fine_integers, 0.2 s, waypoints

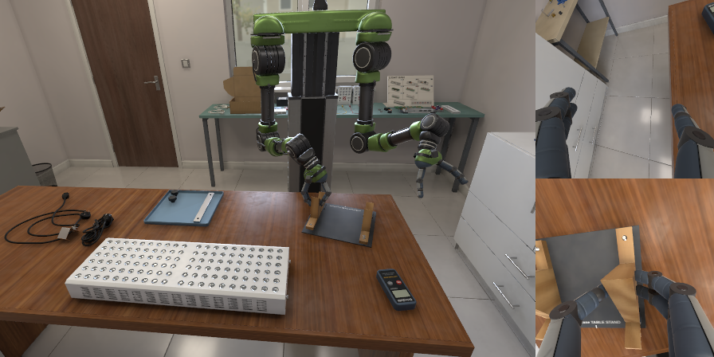R 431 -42 94, 19 2 -98, -38 -92 -9, 24, tips 0 -21 144, 12 19 146, -12 20 146. L 491 401 183, 64 27 -72, -3 -92 -38, 126, tips 0 75 145, 12 -74 147, -12 -74 147. Base. Camera 1424 -205 704, -89 -2 -45, -1 100 -3
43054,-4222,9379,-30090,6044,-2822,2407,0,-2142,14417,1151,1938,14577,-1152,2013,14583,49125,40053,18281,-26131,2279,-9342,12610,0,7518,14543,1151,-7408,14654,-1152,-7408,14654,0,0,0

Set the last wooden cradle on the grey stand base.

43145,-4119,8414,-29990,6181,-2795,898,0,436,13367,1152,-574,13434,-1152,-486,13479,49119,40040,18291,-26125,2280,-9346,12610,0,7519,14542,1152,-7410,14652,-1151,-7410,14652,7,19,1
